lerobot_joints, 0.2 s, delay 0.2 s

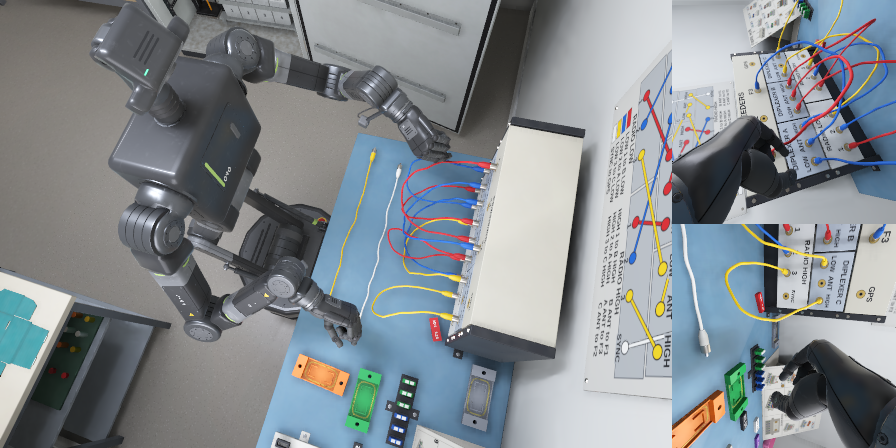R joints 5 25 -15 133 -13 -86 -20, 421 -312 151, 30 -70 -65, 92 39 0, 7, tips 15 31 124, 16 64 125, 6 43 74, -10 40 66, -22 39 59. L joints 33 27 -20 121 30 -75 -50, 534 178 267, 76 29 -58, -36 93 -2, 9, tips 15 -29 124, 15 -65 126, 7 -43 71, -10 -40 64, -22 -39 58. Torso joints 388. Base. Camera 529 -346 1150, -21 29 -93, 95 29 -12
{"right_j1.pos": 5.2, "right_j2.pos": 25.5, "right_j3.pos": -14.6, "right_j4.pos": 132.5, "right_j5.pos": -13.3, "right_j6.pos": -86.1, "right_j7.pos": -20.4, "right_grip.pos": 8, "right_thumb_x.pos": 15.1, "right_thumb_y.pos": 31.1, "right_thumb_z.pos": 124.0, "right_index_x.pos": 15.5, "right_index_y.pos": 63.5, "right_index_z.pos": 124.8, "right_middle_x.pos": 6.4, "right_middle_y.pos": 43.4, "right_middle_z.pos": 73.9, "right_ring_x.pos": -10.0, "right_ring_y.pos": 40.0, "right_ring_z.pos": 65.7, "right_little_x.pos": -21.6, "right_little_y.pos": 39.2, "right_little_z.pos": 59.0, "left_j1.pos": 33.3, "left_j2.pos": 27.5, "left_j3.pos": -19.7, "left_j4.pos": 120.9, "left_j5.pos": 30.3, "left_j6.pos": -75.0, "left_j7.pos": -49.7, "left_grip.pos": 10, "left_thumb_x.pos": 14.6, "left_thumb_y.pos": -29.4, "left_thumb_z.pos": 124.1, "left_index_x.pos": 15.3, "left_index_y.pos": -64.7, "left_index_z.pos": 125.6, "left_middle_x.pos": 6.6, "left_middle_y.pos": -43.0, "left_middle_z.pos": 71.1, "left_ring_x.pos": -9.8, "left_ring_y.pos": -40.4, "left_ring_z.pos": 64.4, "left_little_x.pos": -21.6, "left_little_y.pos": -39.3, "left_little_z.pos": 57.6, "t1.pos": 387.7, "forward.pos": 0.0, "left.pos": 0.0, "turn_left.pos": 0.0}

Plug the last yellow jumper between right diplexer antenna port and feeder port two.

{"right_j1.pos": 7.8, "right_j2.pos": 9.4, "right_j3.pos": -30.1, "right_j4.pos": 122.5, "right_j5.pos": -42.4, "right_j6.pos": -96.4, "right_j7.pos": -9.2, "right_grip.pos": 10, "right_thumb_x.pos": 15.1, "right_thumb_y.pos": 29.0, "right_thumb_z.pos": 124.0, "right_index_x.pos": 15.5, "right_index_y.pos": 64.7, "right_index_z.pos": 124.7, "right_middle_x.pos": 6.3, "right_middle_y.pos": 43.8, "right_middle_z.pos": 73.9, "right_ring_x.pos": -10.0, "right_ring_y.pos": 39.9, "right_ring_z.pos": 65.7, "right_little_x.pos": -21.3, "right_little_y.pos": 39.3, "right_little_z.pos": 59.0, "left_j1.pos": 21.0, "left_j2.pos": 24.2, "left_j3.pos": -22.1, "left_j4.pos": 128.8, "left_j5.pos": 4.9, "left_j6.pos": -79.7, "left_j7.pos": -35.5, "left_grip.pos": 10, "left_thumb_x.pos": 14.7, "left_thumb_y.pos": -29.7, "left_thumb_z.pos": 124.0, "left_index_x.pos": 15.2, "left_index_y.pos": -64.5, "left_index_z.pos": 125.6, "left_middle_x.pos": 6.6, "left_middle_y.pos": -43.9, "left_middle_z.pos": 74.4, "left_ring_x.pos": -9.8, "left_ring_y.pos": -40.4, "left_ring_z.pos": 65.8, "left_little_x.pos": -21.6, "left_little_y.pos": -39.3, "left_little_z.pos": 59.6, "t1.pos": 387.7, "forward.pos": 0.0, "left.pos": 0.0, "turn_left.pos": 0.0}
